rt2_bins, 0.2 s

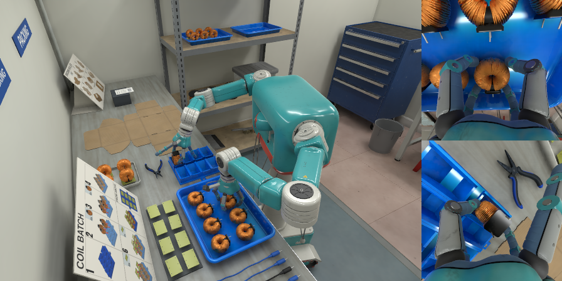R 541 15 847, 37 11 -92, 28 -96 0, 55, tips 0 -34 123, 99 0 106, 0 35 123, -94 0 111. L 356 292 824, -1 0 -100, 85 -53 -1, 61, tips 0 38 123, 37 0 123, 0 -37 123, -37 0 123. Base. Camera 510 957 1604, -11 -81 -58, -99 15 -2

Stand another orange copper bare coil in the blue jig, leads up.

0 128 128 126 128 128 128 174 128 128 128 128 128 128 128 128 128 127 128 127 128 128 128 128 128 128 136 128 130 128 128 128 128 128 131 128 131 128 128 128 128 128
